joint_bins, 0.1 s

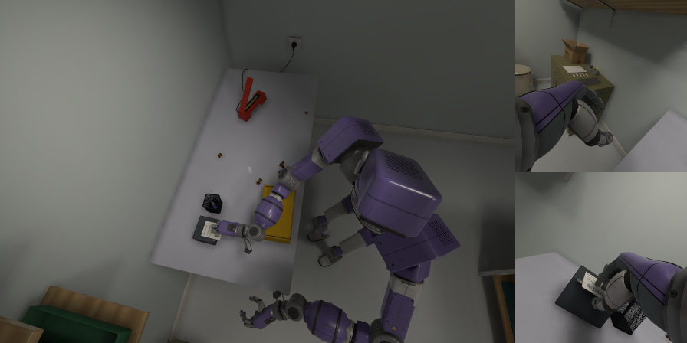R joints 56 12 -53 67 -41 -71 92, 644 -163 831, 50 -32 -81, 68 -43 59, 22, tips 15 29 124, 24 65 125, 6 66 125, -10 40 66. L joints 56 50 -60 97 2 -38 129, 597 190 877, 49 -59 -64, -77 -63 0, 46, tips 15 -16 124, 24 -77 125, 6 -77 125, -10 -40 66. Torso joints 467. Base. Camera 459 179 1972, -8 -46 -89, -94 32 -8

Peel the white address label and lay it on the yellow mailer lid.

128 128 128 129 128 127 127 49 128 128 127 128 129 128 128 129 128 128 128 128 128 128 128 128 128 128 128 122 128 128 128 128 128 128 128 128 128 128 128 128 128 128 128 128
